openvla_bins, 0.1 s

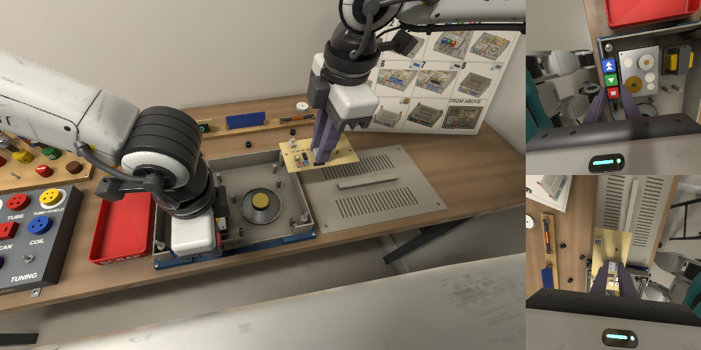R 114 -48 454, 0 57 82, 20 81 -56, 21. L -93 123 425, 0 57 82, -20 -80 56, 33. Base. Head -10 55. Camera 464, 0 -57 -82

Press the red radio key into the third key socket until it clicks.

128 128 128 128 128 128 0 128 128 128 128 128 128 79 128 128 128 128 128
